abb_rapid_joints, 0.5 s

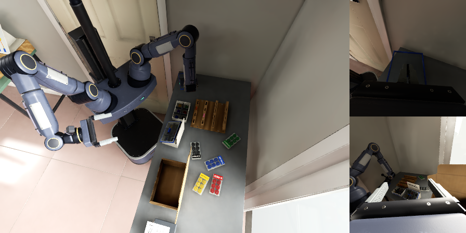R joints 38 4 3 117 62 83 56, 385 -220 393, 39 91 -16, 90 -41 -12, 110. L joints 16 51 -9 113 -61 68 -2, 240 417 66, -63 51 -59, 63 78 0, 5. Torso joints 574. Base. Camera 869 -263 1131, -38 32 -87, 70 71 -4
T_ROB_R: MoveAbsJ [38.4,4.2,2.5,117.2,61.6,83.3,55.7], vmax, fine, tool0;
T_ROB_R: g_MoveTo 110.0;
T_ROB_L: MoveAbsJ [16.4,50.6,-9.0,113.4,-61.1,68.0,-2.3], vmax, fine, tool0;
T_ROB_L: g_MoveTo 4.7;
Set_torso [574.1];
Set_base [0.0,0.0,0.0];

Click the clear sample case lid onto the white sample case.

T_ROB_L: MoveAbsJ [20.3,44.2,-8.1,106.9,-45.6,76.5,-6.7], vmax, fine, tool0;
T_ROB_L: g_MoveTo 0.1;
Set_base [-0.1,-0.1,0.0];
